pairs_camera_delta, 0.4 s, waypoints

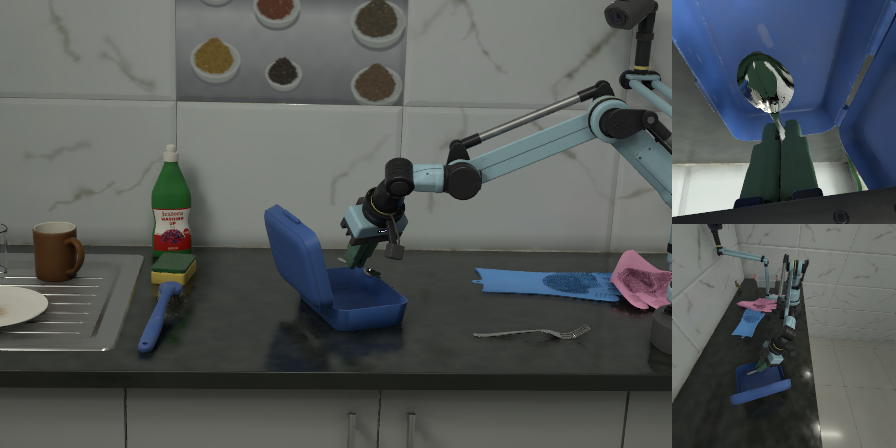R 34 59 1943, -32 63 71, -87 12 -49, 5. Camera 1565, 3 -96 -28

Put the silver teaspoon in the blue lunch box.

position x=-13 y=+7 z=+19 rotation rx=+0.0 ry=+6.2 rz=+2.0 grip=-5
